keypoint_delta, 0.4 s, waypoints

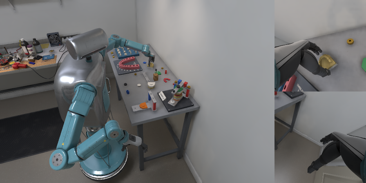R -50 851 516, -9 100 0, 99 9 5, 96, tips 15 -12 123, 21 106 124, 4 106 125. L 105 919 1521, 0 100 0, -43 0 -90, 71, tips 15 -3 125, 24 -89 125, 7 -89 125. Base. Camera 963, -2 65 76, 100 4 0

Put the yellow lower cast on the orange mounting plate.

R500500500 L500521500506499512495499488t500494500i500508500m500508500 B500500500
